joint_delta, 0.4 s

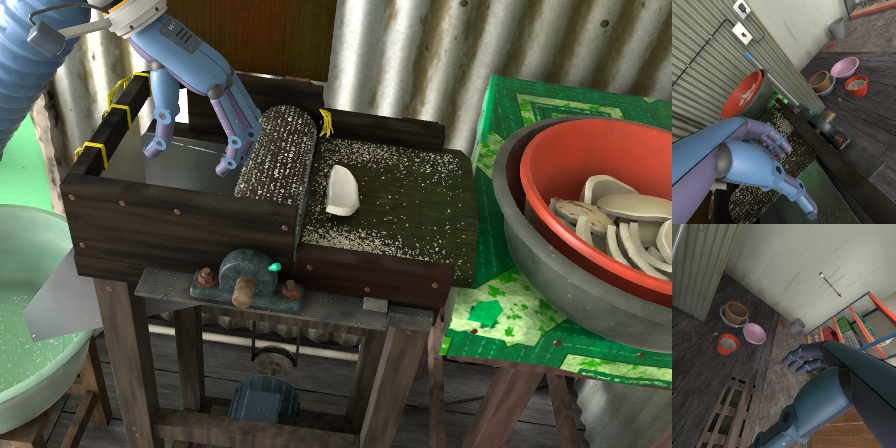R joints 114 15 -73 100 -109 104 -100, 668 132 1147, 0 0 -100, 100 0 0, 116, tips 15 -27 139, 23 111 142, 6 111 142, -11 111 137. L joints -3 67 66 101 69 -106 -1, 399 871 1053, 0 -1 -100, -97 -24 0, 70, tips 15 4 142, 23 -81 142, 6 -81 142, -10 -82 137. Torso joints 232. Camera 741 390 1482, -23 71 -66, 91 40 11

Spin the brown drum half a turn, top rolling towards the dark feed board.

L493476521472458509463486t500494502i500508500m500508500r500508500
